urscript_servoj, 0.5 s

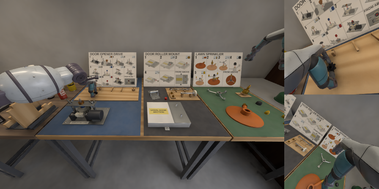R joints 105 78 -32 92 -100 91 -172, 683 -629 304, 0 0 -100, 100 0 0, 119, tips 21 -14 152, 30 130 154, 6 130 155. L joints 123 51 -90 89 58 -64 56, 913 318 8, 0 0 -100, -98 -17 0, 21, tips 24 -28 133, 25 -86 135, 8 -54 93. Torso joints 284. Base. Head -5 34. Camera 265 -7 429, 82 -7 -57, -8 -100 0
servoj([1.8376, 1.3686, -0.5568, 1.6042, -1.7407, 1.5932, -3.0027]) # right
rq_move(0) # right
set_thumb([0.021, -0.014, 0.152]) # right
set_index([0.030, 0.130, 0.154]) # right
set_middle([0.006, 0.130, 0.155]) # right
servoj([2.1396, 0.8940, -1.5667, 1.5549, 1.0174, -1.1169, 0.9708]) # left
rq_move(209) # left
set_thumb([0.024, -0.028, 0.133]) # left
set_index([0.025, -0.086, 0.135]) # left
set_middle([0.008, -0.054, 0.093]) # left
set_torso([0.284])
set_base([0.000, 0.000, 0.0000])
set_head([-0.0790, 0.6013])

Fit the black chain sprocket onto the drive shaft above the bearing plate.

rq_move(219) # left
set_thumb([0.024, -0.031, 0.132]) # left
set_index([0.025, -0.082, 0.134]) # left
set_middle([0.008, -0.054, 0.087]) # left
set_base([0.000, 0.000, -0.0002])
set_head([-0.0817, 0.6005])
